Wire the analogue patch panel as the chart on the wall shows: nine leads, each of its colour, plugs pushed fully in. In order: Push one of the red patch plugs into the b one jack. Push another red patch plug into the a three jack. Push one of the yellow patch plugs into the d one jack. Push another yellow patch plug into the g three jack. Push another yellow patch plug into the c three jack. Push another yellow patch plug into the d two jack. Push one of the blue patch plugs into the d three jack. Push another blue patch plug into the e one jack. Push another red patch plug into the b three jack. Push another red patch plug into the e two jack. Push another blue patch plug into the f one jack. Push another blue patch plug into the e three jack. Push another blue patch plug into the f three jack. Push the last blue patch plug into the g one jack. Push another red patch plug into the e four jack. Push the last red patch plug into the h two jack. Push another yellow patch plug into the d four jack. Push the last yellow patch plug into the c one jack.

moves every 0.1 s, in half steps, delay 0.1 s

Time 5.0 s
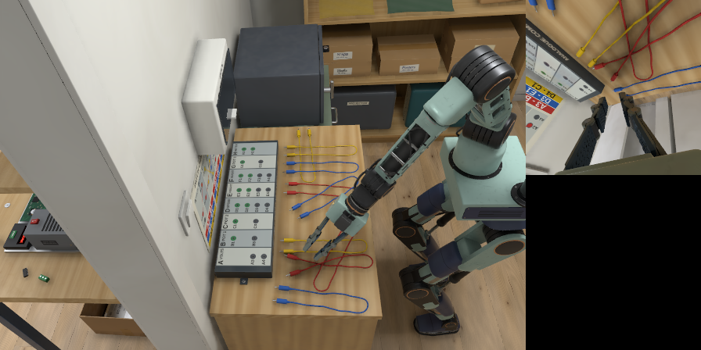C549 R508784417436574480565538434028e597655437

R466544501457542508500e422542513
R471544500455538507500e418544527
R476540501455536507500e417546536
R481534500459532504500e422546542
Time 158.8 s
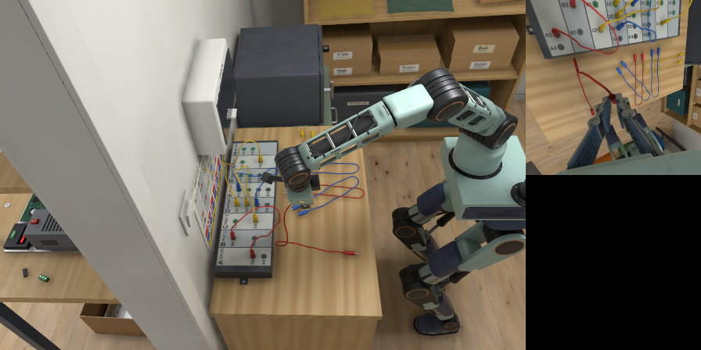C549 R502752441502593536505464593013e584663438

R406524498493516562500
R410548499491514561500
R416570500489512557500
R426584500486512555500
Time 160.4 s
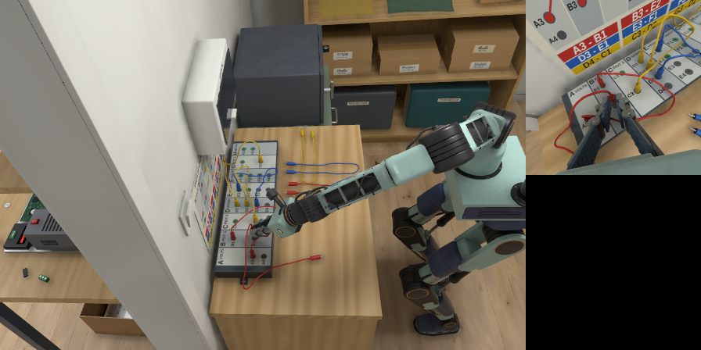C549 R469787441438573528541500591013e583684416

R501508498496504502500
R500506500
R500504500
hold
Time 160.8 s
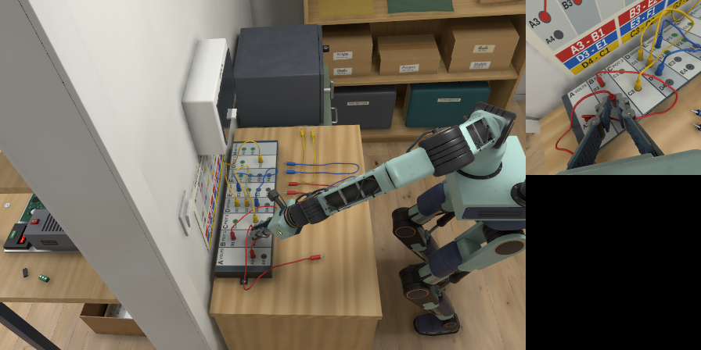C549 R469789441438573528543503590013e583685415

hold
hold
R500504500
R500510500499502502500
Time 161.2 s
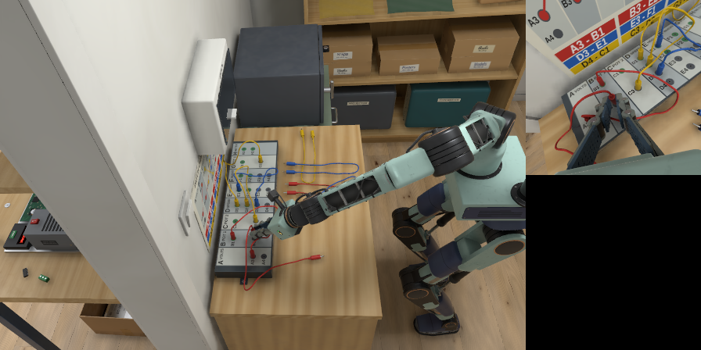C549 R469789441438573528543503590013e583685415

R500514500
R501516498
R503520499
R503526499
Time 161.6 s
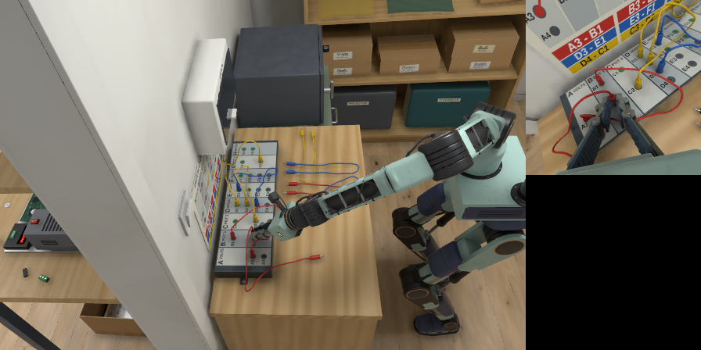C549 R469792441437572528544504590013e583688414

R504528498
R505530496
hold
hold
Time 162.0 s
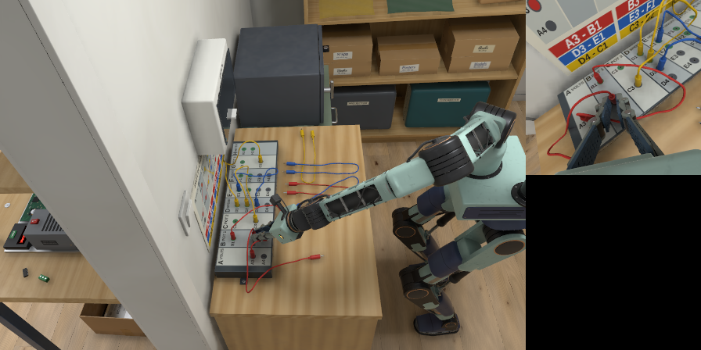C549 R470794441436571528544504590013e583690412

R503512499
R500504500
R500502500
hold
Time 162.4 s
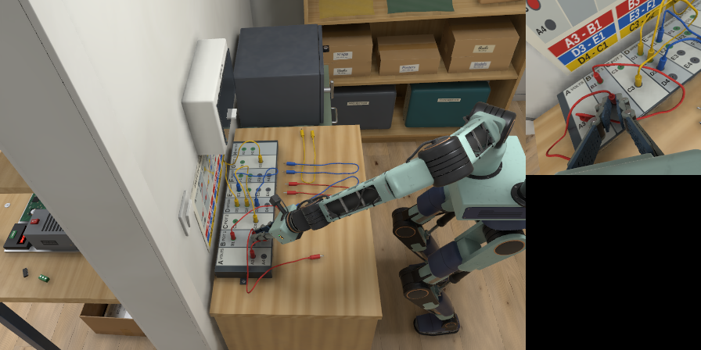C549 R469794441437572528544504590013e582689413

hold
R501502498500500500515
R503498499
R512476496
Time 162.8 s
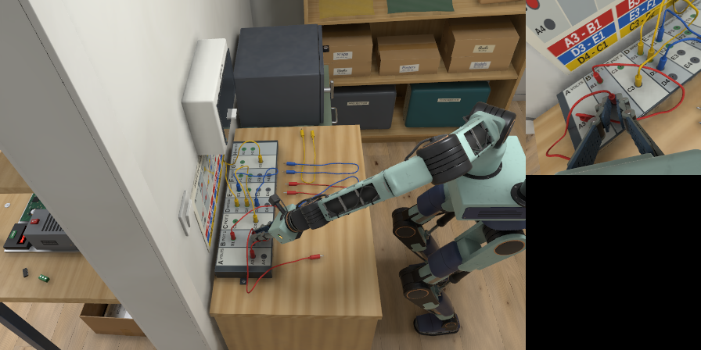C549 R470794441437573528544503590020e583689413

R523452491501498498500
R540434483502496489500
R555434481503494481500
R567466482504486464500
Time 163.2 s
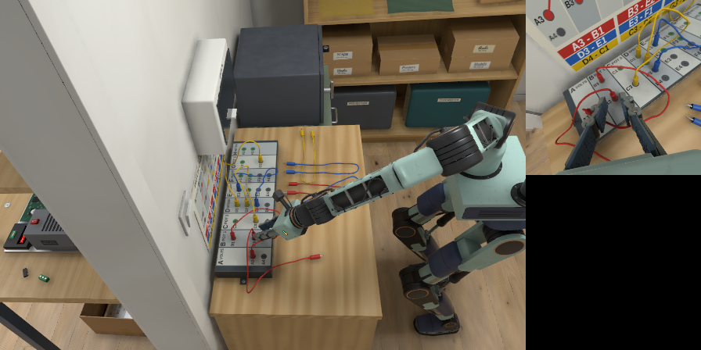C549 R476783438440575527542501591028e590675417

R572508480507478449500
R571528482505474441500
R574530479501472441500
R576530478495470442500
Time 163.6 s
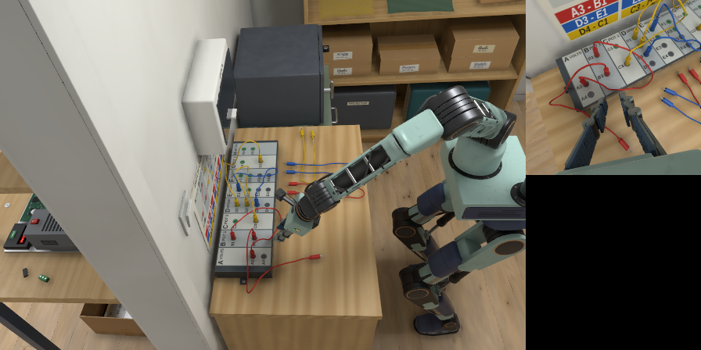C549 R494785433471593522521484596028e583667432

R578534479491468441500
R570532481488468445500
R560532484486470448500
R545530489486474455500
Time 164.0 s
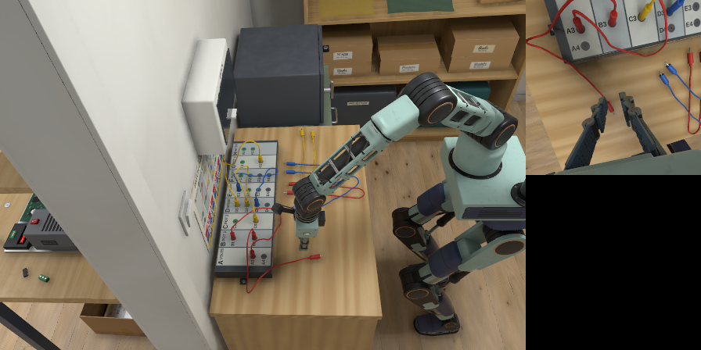C549 R509792429506599512492489599028e573671443

R530532494486480462500
R518538495490488475500
R506538499494494487500
R501524498
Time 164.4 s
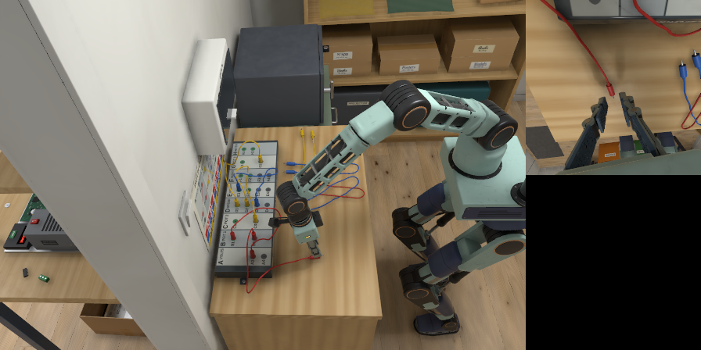C549 R513799428524597506481498598028e564680446

hold
R500500500499500502500
hold
hold
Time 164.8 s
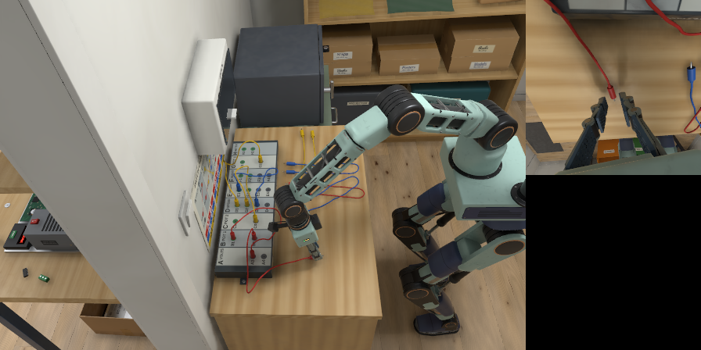C549 R513800428524597506480499598028e564681447

R498514499
R498528499
R500530500
R500524500
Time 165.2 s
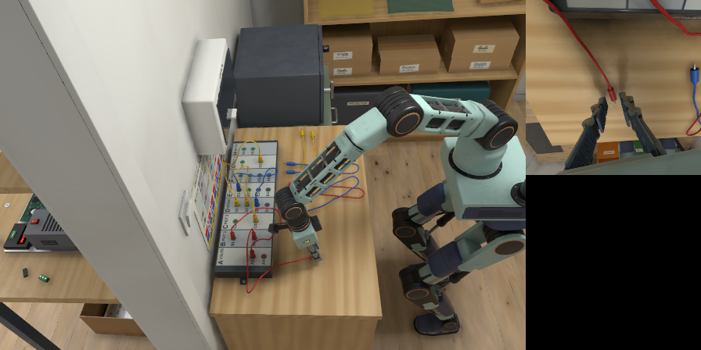C549 R513804428524597506480499598028e562683446

R500514500
R500508500500500500472
hold
hold
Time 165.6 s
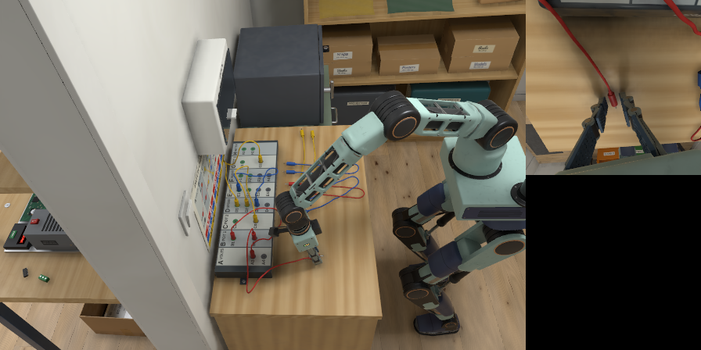C549 R513806428524597506480499598021e561685446

hold
hold
hold
R500500500500498500500
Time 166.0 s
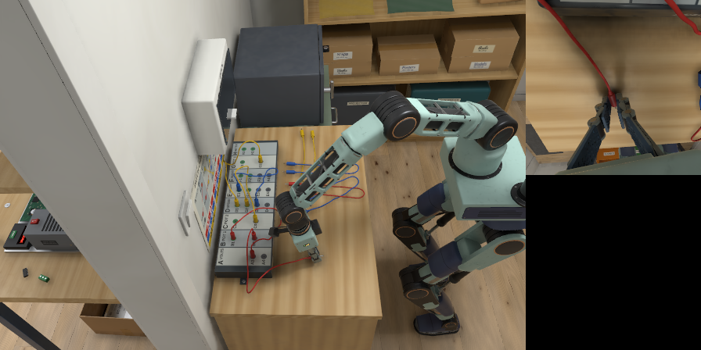C549 R513807428524597506480499598013e561685446

R501500506500486500500
R504500512500470500500
R507500519500458500500
R508500524500450500500
